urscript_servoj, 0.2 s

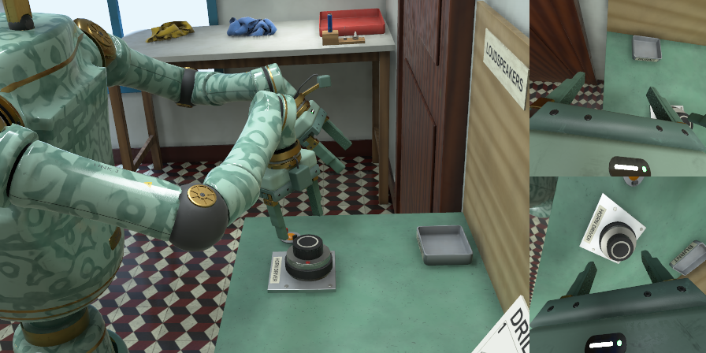R joints 73 1 -74 84 95 -122 162, 483 50 918, 18 0 -98, 69 71 12, 80. L joints 45 51 -43 115 59 -81 -116, 567 257 957, 69 -11 -72, -16 -99 0, 110. Torso joints 326. Base. Camera 533 -964 1490, -10 90 -43, 99 7 -7
servoj([1.2677, 0.0238, -1.2961, 1.4650, 1.6639, -2.1321, 2.8197]) # right
rq_move(70) # right
servoj([0.7896, 0.8896, -0.7508, 2.0046, 1.0260, -1.4195, -2.0332]) # left
rq_move(0) # left
set_torso([0.326])
set_base([0.000, 0.000, 0.0000])

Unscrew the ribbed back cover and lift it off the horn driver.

servoj([1.2821, -0.0384, -1.2677, 1.2734, 1.7520, -2.1313, 2.7821]) # right
servoj([0.7895, 0.8898, -0.7506, 2.0044, 1.0266, -1.4184, -2.0341]) # left
set_base([0.000, 0.000, 0.0005])
